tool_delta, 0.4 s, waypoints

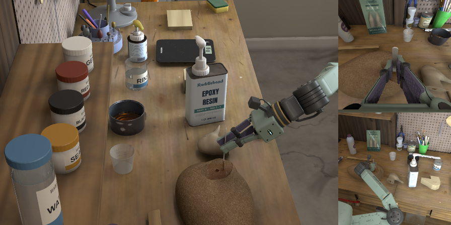R 147 932 1128, -81 59 -4, -4 1 100, 8. Base. Camera 1980, 0 59 81, 100 0 0

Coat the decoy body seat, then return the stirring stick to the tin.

R499493501499499500492 B501500500
